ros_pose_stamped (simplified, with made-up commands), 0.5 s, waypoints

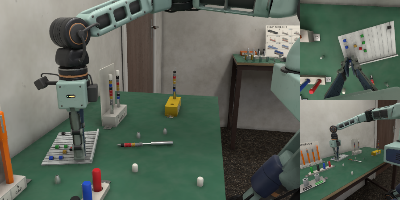R 581 148 27, 0 0 -100, 27 -96 0, 8. Base. Camera 298 717 340, 18 -94 -29, -98 -18 0
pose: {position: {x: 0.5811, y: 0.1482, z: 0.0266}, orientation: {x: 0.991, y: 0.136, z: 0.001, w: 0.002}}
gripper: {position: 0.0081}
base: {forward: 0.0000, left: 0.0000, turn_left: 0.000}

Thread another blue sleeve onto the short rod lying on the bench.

pose: {position: {x: 0.5517, y: 0.0956, z: 0.0423}, orientation: {x: 0.991, y: 0.136, z: 0.002, w: 0.002}}
gripper: {position: 0.0001}
base: {forward: 0.0000, left: -0.0001, turn_left: 0.000}
